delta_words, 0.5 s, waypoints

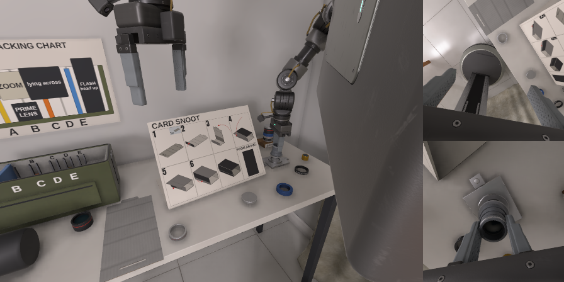R 285 409 782, 0 100 0, -10 0 99, 37. L -88 66 354, 0 100 0, 40 0 92, 110. Base. Camera 492, -1 43 90, 100 3 0

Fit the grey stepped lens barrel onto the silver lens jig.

R left 2 down 14 away 1 close 37 L right 0 B500500500
